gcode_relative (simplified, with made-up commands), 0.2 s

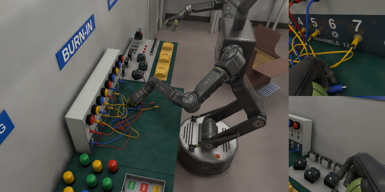R 440 -330 237, 13 55 -82, 92 24 31, 10, tips 18 29 106, 18 65 108, 7 43 74, -10 41 66, -21 39 59. L 587 257 -3, 30 -26 -92, -65 -76 0, 10, tips 18 -29 106, 17 -65 108, 6 -44 74, -10 -40 66, -22 -39 60. Base. Camera 283 1298 1030, 16 -72 -67, -98 -21 1

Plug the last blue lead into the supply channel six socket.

T1 G91 G1 X0.4 Y0.0 Z-0.2 A0.0 B0.0 C0.0 S9.9
T2 G91 G1 X-0.4 Y1.6 Z3.2 A0.8 B1.0 C-3.9 S9.7
T2 M100 (index) -0.1 1.3 0.4
